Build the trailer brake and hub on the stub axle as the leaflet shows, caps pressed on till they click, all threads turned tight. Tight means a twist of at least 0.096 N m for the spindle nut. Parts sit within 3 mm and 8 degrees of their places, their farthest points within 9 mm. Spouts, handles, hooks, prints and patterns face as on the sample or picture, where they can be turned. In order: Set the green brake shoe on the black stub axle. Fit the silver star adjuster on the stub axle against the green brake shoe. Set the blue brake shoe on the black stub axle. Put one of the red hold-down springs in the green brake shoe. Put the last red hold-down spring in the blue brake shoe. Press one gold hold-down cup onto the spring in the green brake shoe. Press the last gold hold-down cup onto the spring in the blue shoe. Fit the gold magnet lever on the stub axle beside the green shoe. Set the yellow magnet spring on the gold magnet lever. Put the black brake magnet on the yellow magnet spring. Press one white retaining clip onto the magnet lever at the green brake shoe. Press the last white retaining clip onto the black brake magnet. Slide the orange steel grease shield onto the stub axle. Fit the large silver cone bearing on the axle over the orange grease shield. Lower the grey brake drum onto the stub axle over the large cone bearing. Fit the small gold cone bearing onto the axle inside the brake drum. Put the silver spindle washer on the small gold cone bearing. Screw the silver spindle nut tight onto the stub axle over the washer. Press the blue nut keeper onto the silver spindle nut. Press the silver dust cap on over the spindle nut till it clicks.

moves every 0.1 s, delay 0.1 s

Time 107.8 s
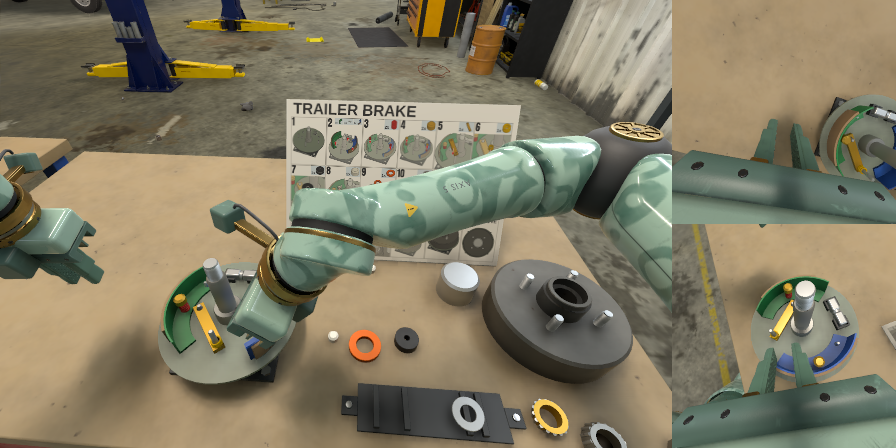C543 R471592302445583510518500598052e572543313 L408590317499598521600500504020e368537245 E488542

R553512506499490494500
R553512506499490493500
R554512506499490493500
R554512505499490493500
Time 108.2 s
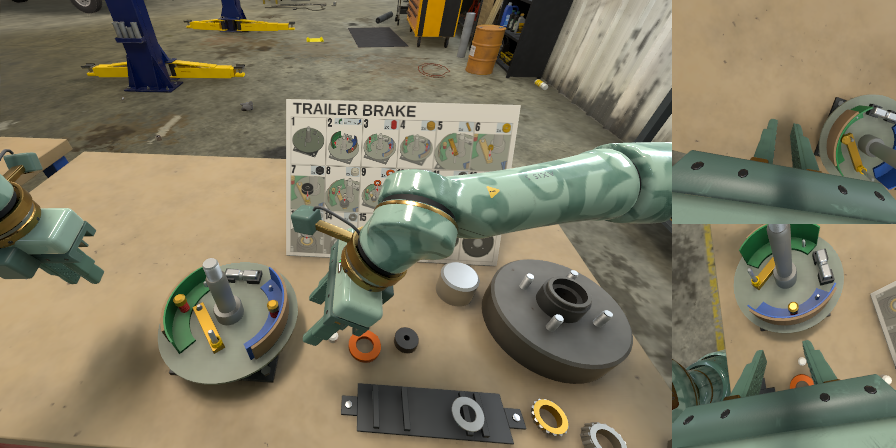C543 R491596305451587503505500600051e588543308 L408590317499598521600500504020e368537245 E488542

R554513505500490493500
R553514505500490493500e535494476
R550516505500490493500
R544518505500491493500
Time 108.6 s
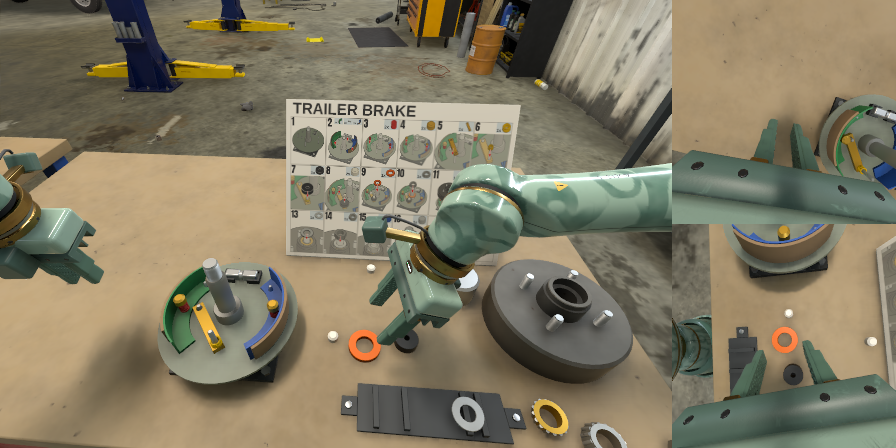C543 R517603308461592496488500599051e608541296 L408590317499598521600500504020e368537245 E488542

R530518503500493495500
R517515502500496497500
R507508501500498498500
R502502500
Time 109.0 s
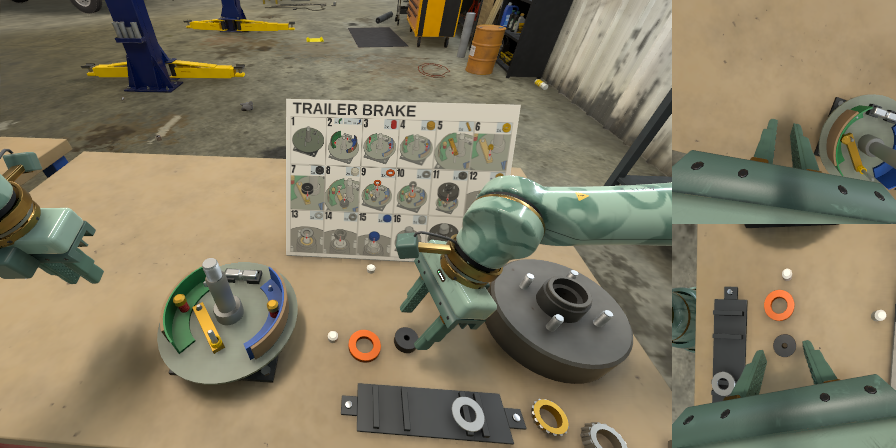C543 R526609309466594493480500598051e612542292 L408590317499598521600500504020e368537245 E488542

hold
R500500499
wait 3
R497503499
R493508498
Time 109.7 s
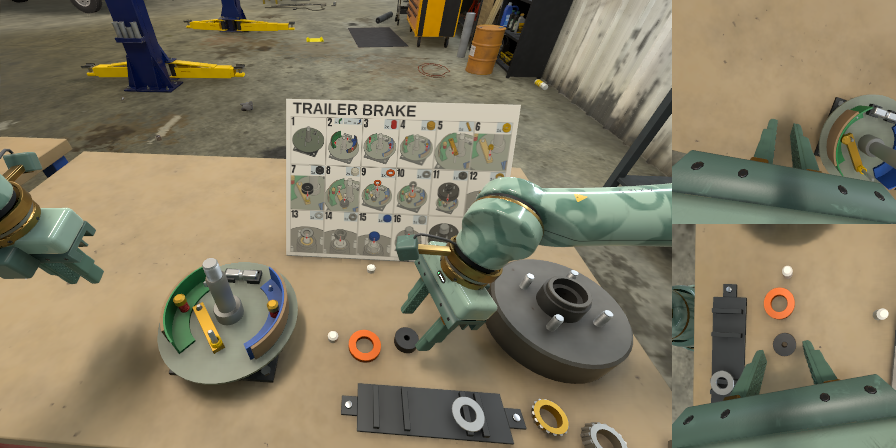C543 R525609309466594493481500598051e612542293 L408590317499598521600500504020e368537245 E488542

R493512498
R495515498
R498514498501500500500
R499511499
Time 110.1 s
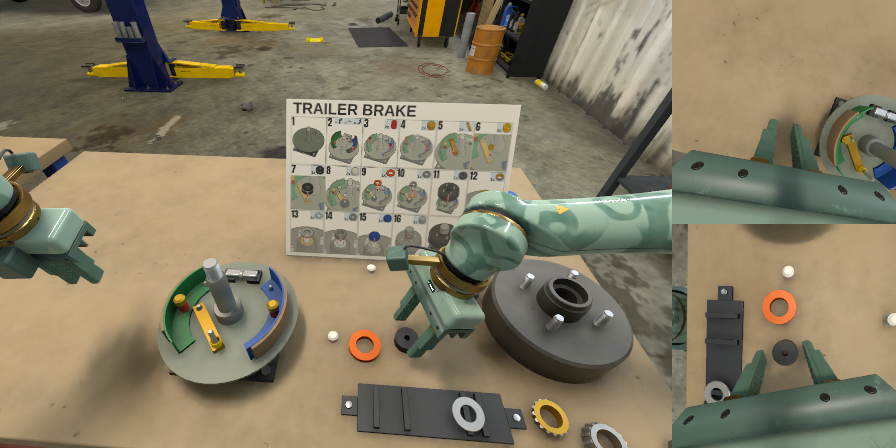C543 R523615309467594493481500598051e609545295 L408590317499598521600500504020e369537245 E488542

R500506499
hold
hold
R500499500500500500478
